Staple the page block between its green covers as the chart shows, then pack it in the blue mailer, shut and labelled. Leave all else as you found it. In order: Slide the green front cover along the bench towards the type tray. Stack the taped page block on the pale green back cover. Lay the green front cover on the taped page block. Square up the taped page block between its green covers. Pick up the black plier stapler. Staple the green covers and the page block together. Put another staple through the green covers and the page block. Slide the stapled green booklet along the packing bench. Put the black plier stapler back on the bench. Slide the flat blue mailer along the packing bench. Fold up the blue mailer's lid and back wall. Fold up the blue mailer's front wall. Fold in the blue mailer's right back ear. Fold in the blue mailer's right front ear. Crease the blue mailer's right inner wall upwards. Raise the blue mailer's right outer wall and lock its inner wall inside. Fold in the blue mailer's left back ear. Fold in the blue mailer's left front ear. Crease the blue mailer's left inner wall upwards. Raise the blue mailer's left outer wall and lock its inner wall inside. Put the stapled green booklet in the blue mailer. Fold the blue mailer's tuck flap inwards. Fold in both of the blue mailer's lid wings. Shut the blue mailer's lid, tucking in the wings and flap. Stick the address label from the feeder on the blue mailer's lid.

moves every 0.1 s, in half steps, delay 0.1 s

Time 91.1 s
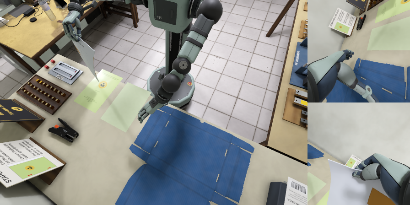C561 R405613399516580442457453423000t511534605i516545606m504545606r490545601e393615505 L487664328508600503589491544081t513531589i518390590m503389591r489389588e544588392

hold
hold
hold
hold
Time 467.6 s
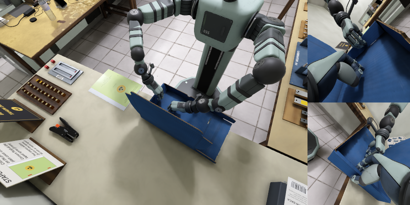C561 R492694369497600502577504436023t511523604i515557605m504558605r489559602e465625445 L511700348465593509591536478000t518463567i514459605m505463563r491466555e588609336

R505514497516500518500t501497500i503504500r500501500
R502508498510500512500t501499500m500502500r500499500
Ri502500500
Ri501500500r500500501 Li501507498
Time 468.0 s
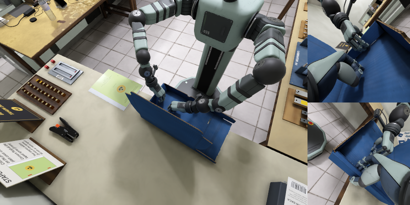C561 R492695368486598511576518437032t513519604i518562605m503564605r489562602e469622438 L511700348465593509591536478000t518463567i514458605m505463563r491466555e589609336

Rt500501500i500499500m500499500r500499500
Rt500507499i499496499m500497499
hold
R496502501
R496502501t501506499i500496500r500498500
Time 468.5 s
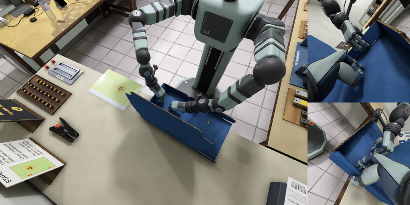C561 R492696369486598511576518437028t513522604i518561605m503563605r489562602e469622438 L511700348465593509591536478000t518463567i514458605m505463563r491466555e589609336

R496502501t501506499m500497500 Li501508497
R493502503500502498500t501507499i500495500m500496500r500497499
Rt501507499i500493499
R495500503498500498500t500508498i500492498m500495499r500497499
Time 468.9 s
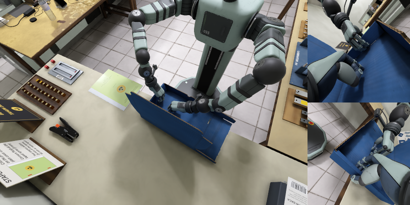C561 R491696369487599511575517436023t513526604i518560605m503562605r489561602e468622439 L511700348465593509591536478000t518463567i514458605m505463563r491466555e589609336

R495500503493500493500t500508498i500491498m500494499
R495498503490500486500t501509497i499490498m500493498 Li502509497
R493496505488500484500t501510497m500492498r500497500
R493496503486500484500t501511497i499490498
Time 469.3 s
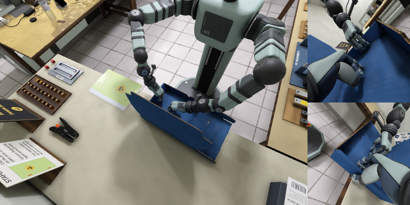C561 R491695369492599507576510436021t513527603i518559605m503561606r489561602e467623442 L511700348465593509591536478000t518463567i514458605m505463563r491466555e589609336

R495496503486500484500t501512496i500489497m500492498r501496499e491524535
R495496503488502486500t502513496i500488497r501495499
Rt502514495i500487496m500492497
R498498500498500498500t502515494
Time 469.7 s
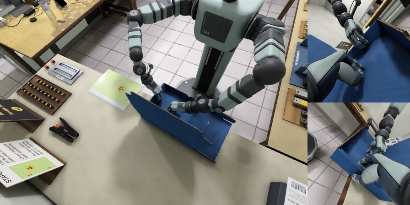C561 R491695370503600497577496436017t512528603i518557605m503559605r490560602e464627449 L511700348465593509591536478000t518463567i516459605m505463563r491466555e589609336

R498498500t503516494i499486496m501491497
Rt503517494r500496499 Li500509496
Rt503518493i499486496
Rt503520492i500485495r500496499 Li501509496
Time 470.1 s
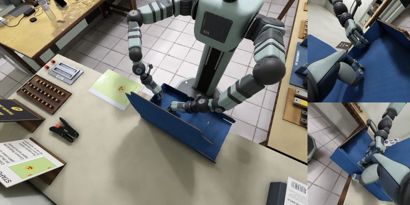C561 R491695370504600496577494436017t512528603i517557605m504559605r490559602e464627449 L511700348465593509591536478000t518463567i515459605m505463563r491466555e589609336

Rt503521491i500484495m500490497r500495499
hold
R498500500502502502500t504523490i499483494
R498502500507502509500t504524489i499482494m500489497r500495499
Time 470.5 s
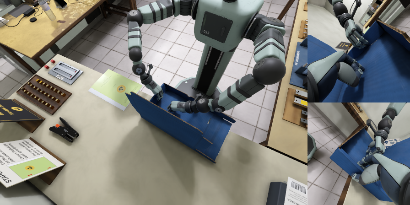C561 R491695370504600496577494436016t512529603i518556605m504558605r490558602e464627449 L511700348465593509591536478000t518463567i514459605m505463563r491466555e589609336

R498504500514500516500t504526488m500489496
R498506500516500518500
R498510502518502519500
R498512502518502519500t505528487
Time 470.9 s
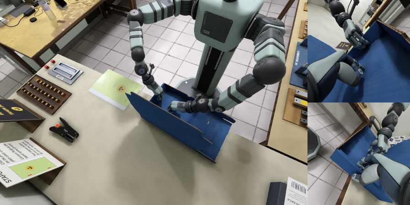C561 R491695369495600503577505436016t512528604i518555605m504558605r489557602e466624445 L511700348465593509590536478000t518463567i514458605m505463563r491466555e589609336

R495514503519502521500
R493518505519502521500
R493520505519502521500t505531485m500491499 Li502511495
R491522507521502521500
